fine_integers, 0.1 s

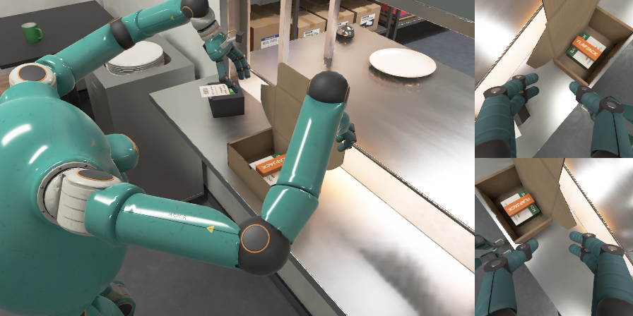R 548 -290 1139, 39 33 -86, 82 -54 16, 48, tips 0 -33 145, 12 32 146, -12 32 146. L 542 72 1137, 37 -30 -88, -79 -60 -13, 48, tips 0 33 146, 12 -32 147, -12 -31 146. Base. Camera -38 -872 1737, 41 67 -62, 85 -52 -1
54762,-29021,113924,-25558,-14467,-7870,4812,0,-3324,14538,1151,3198,14650,-1152,3197,14649,54210,7237,113748,26182,-13613,7346,4774,0,3315,14562,1151,-3195,14659,-1152,-3143,14641,0,0,0

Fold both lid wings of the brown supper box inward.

56273,-28773,114318,-24499,-16212,-7705,4873,0,-3355,14543,1152,3233,14655,-1151,3233,14655,56024,7700,114354,24834,-15630,7456,4832,0,3347,14566,1151,-3177,14665,-1152,-3203,14646,2,-11,1
